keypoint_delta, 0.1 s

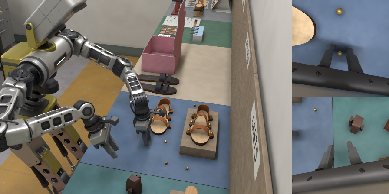R -96 830 954, 50 87 -2, -5 0 -100, 33. L 29 951 1175, 17 98 -3, -22 1 -97, 32. Base. Camera 965, 1 53 85, 100 -2 0

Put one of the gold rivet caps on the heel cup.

R500500500 L500500500507499531493500469 B500500500
